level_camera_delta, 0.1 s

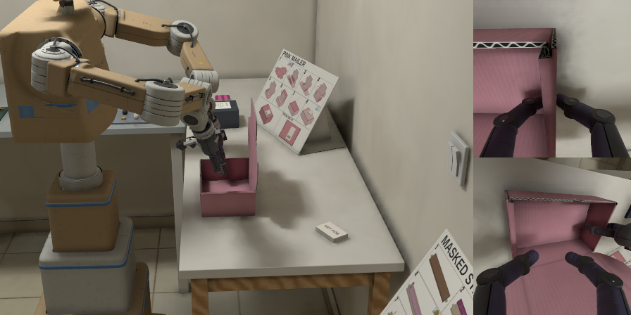R -59 809 1774, 24 86 45, -14 -43 89, 35, tips 0 -26 146, 0 25 147. L -42 923 1972, 30 95 -1, -7 3 100, 4, tips 0 11 145, 0 -10 145. Base. Camera 960, 0 41 91, 100 1 0

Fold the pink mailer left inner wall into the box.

R500500500500500500501t500500500i500500500 L500500499500500500496t500490496i500512495 B500500500
